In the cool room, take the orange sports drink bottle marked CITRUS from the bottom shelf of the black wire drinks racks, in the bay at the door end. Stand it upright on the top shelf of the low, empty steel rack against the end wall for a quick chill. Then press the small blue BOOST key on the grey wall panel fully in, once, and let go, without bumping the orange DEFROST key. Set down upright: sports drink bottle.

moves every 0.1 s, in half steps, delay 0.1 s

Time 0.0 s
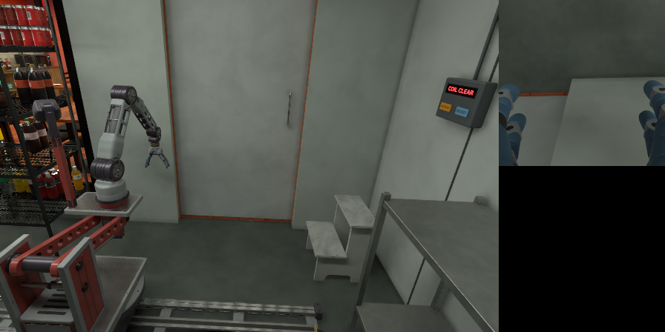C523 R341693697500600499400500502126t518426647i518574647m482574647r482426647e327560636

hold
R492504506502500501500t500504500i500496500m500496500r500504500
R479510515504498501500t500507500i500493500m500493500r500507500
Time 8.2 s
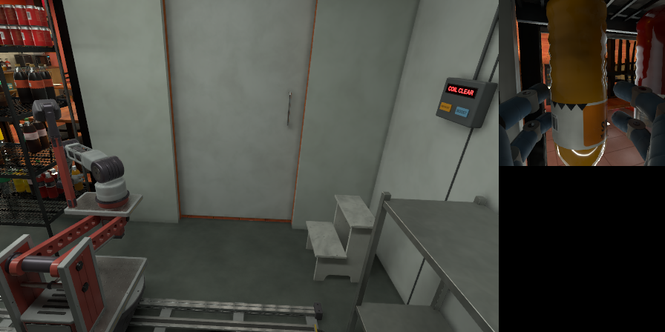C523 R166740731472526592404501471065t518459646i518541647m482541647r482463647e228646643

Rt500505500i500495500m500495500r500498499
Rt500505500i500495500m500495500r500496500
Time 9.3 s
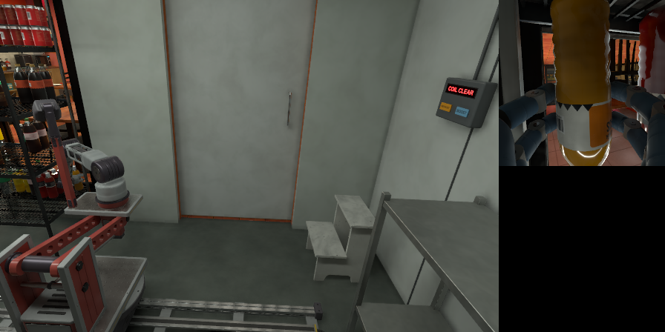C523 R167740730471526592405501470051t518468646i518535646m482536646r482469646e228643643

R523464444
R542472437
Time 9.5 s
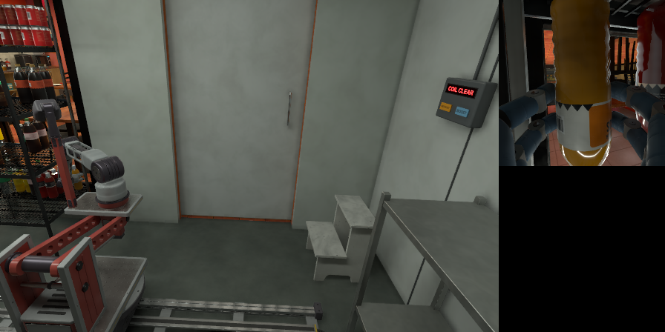C523 R169736726471526592405501470051t518467646i518535646m482536646r482469646e227636641

R564476445
R584482458
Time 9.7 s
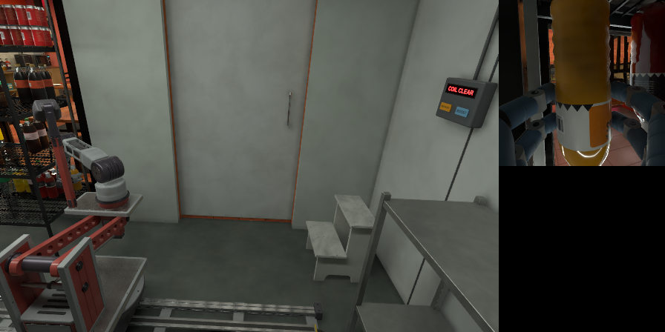C523 R175733719471526592405501470051t518467646i518535646m482536646r482469646e228630639

R598484468
R606482475
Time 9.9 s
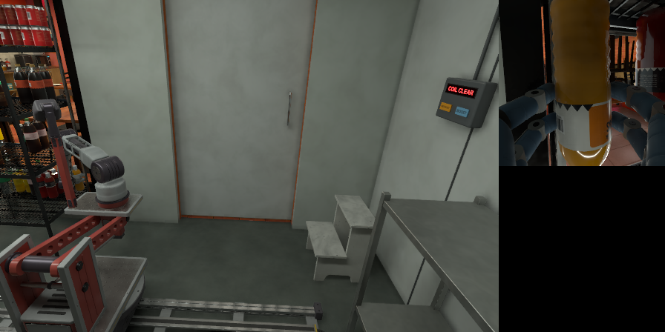C523 R187732714471526592405500470051t519467646i518535646m482536646r482469646e230625640

R608478477
R610470478
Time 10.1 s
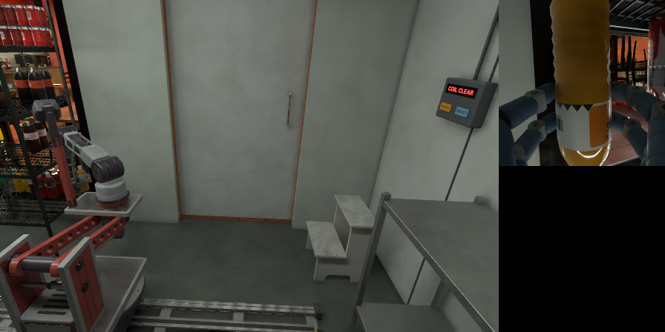C523 R196730712471526592405500470051t519467646i518535646m482536646r482469646e233620643

R611462480
R611456480
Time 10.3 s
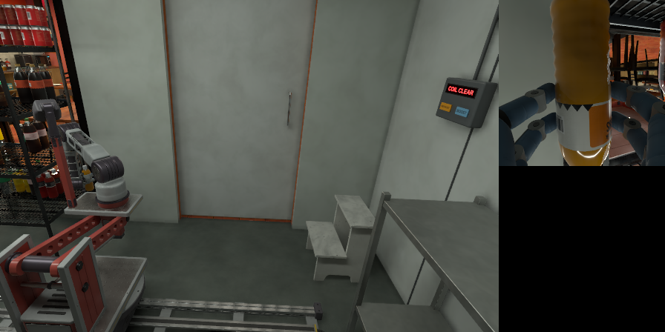C523 R208727709471526592405500470051t519467646i518535646m482536646r482469646e237615645

R611452480
R610448482
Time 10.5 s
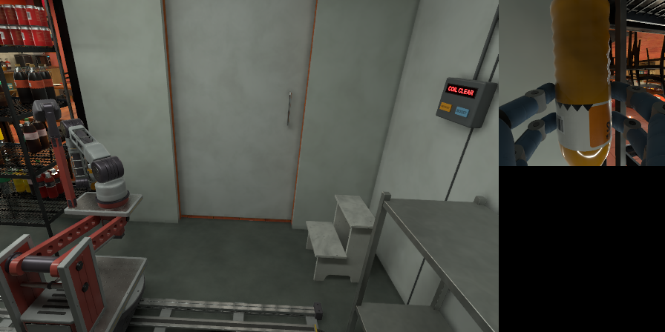C523 R223721707471526592405500470051t519467646i518535646m482536646r482469646e242609648

R607444485
R606440491
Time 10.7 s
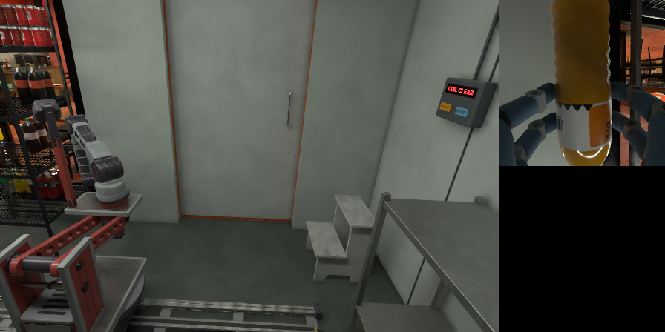C523 R232717705471527592405500470051t519467646i518535646m482536646r482469646e249604651

R604438497502500501500
R603436509
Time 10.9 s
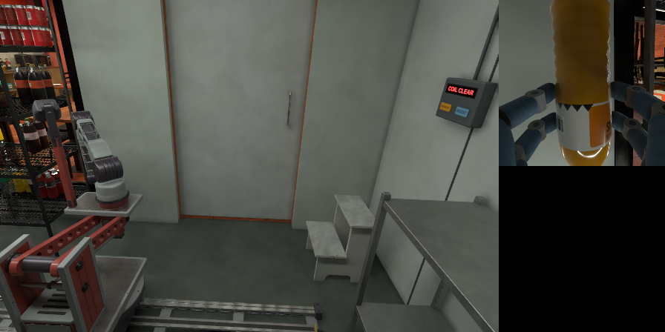C523 R243710704471526592405500470051t519467646i518535646m482536646r482469646e258598655

R601434519
R597434532
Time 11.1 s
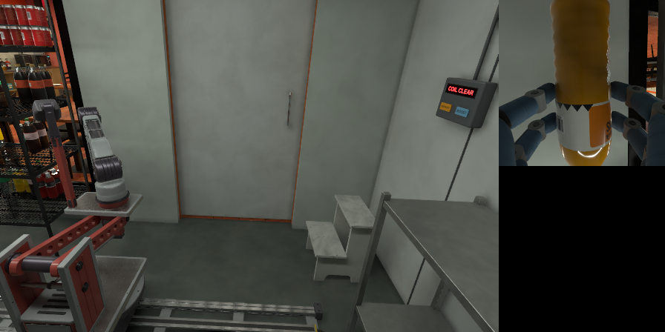C523 R254703706471526592405500469051t519467646i518535646m482536646r482469646e270591658

R594436542
R593438546500498500500
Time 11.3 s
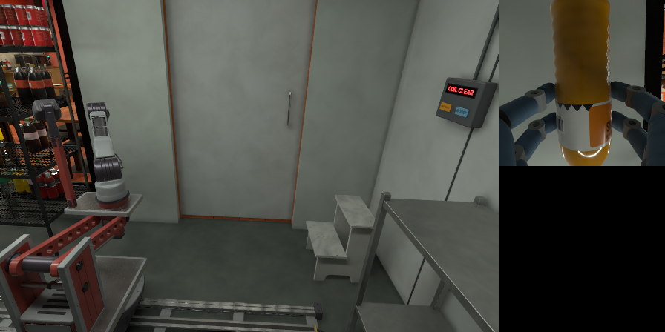C523 R265696709471526592405500469051t519467646i518535646m482536646r482469646e283584659

R596440544
R600442535
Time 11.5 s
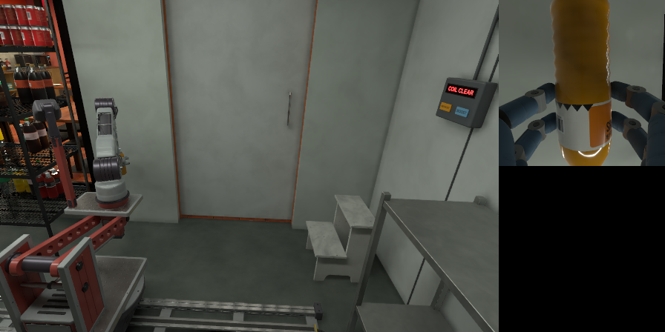C523 R278688716470526592405500468051t519467646i518535646m482536646r482469646e297577657

R605444526
R608446514
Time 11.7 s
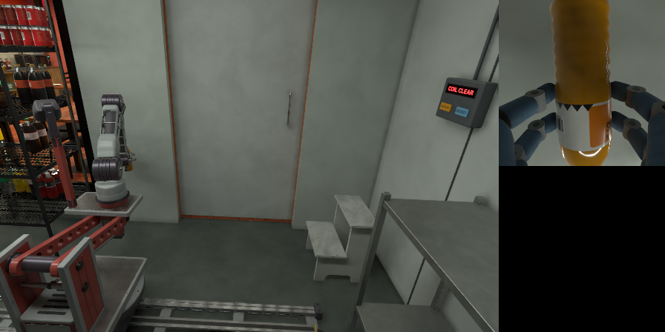C523 R289682718469526592405500468051t519467646i518535646m482536646r482469646e309571653

R609448509
R610450498
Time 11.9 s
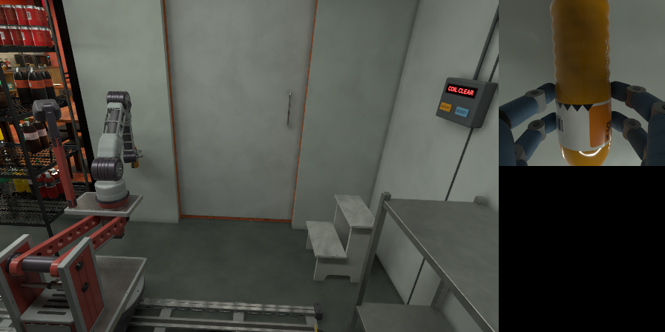C523 R298678719469526592405500468051t519467646i518535646m482536646r482469646e319567648

R608448490
R606448477
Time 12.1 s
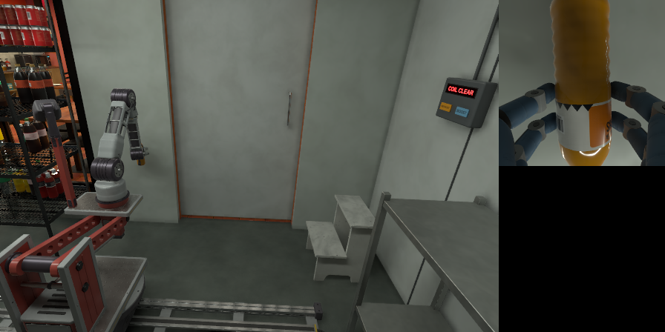C523 R313671718469526592405500468051t519467646i518535646m482536646r482469646e328563641

R604448468
R600446460
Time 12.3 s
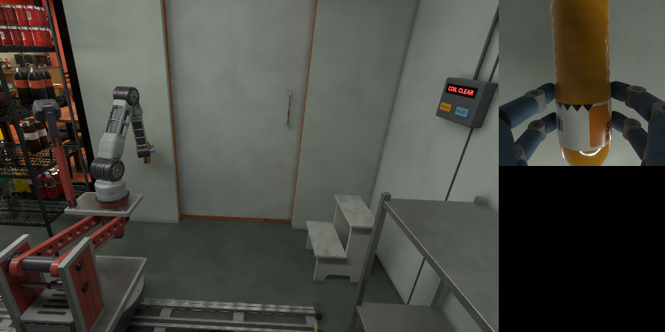C523 R324666715469526592405500468051t519467646i518535646m482536646r482469646e334559632

R597444454
R591442446
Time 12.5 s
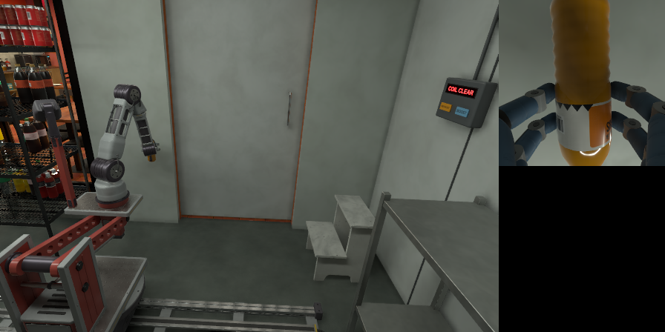C523 R335660710469526592405499468051t519467646i518535646m482536646r482469646e338555623

R583440439501500498500
R574436433
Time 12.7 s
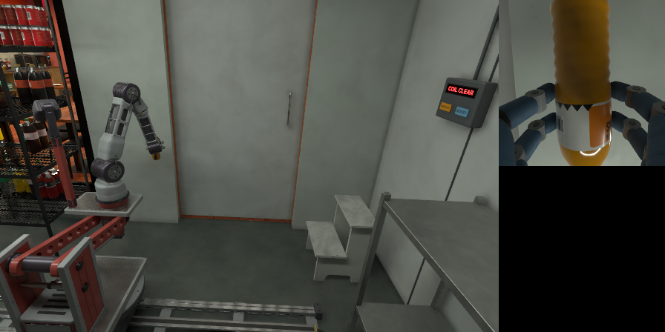C523 R344654703469526592405500468051t519467646i518535646m482536646r482469646e339552613

R571434430
R568428431
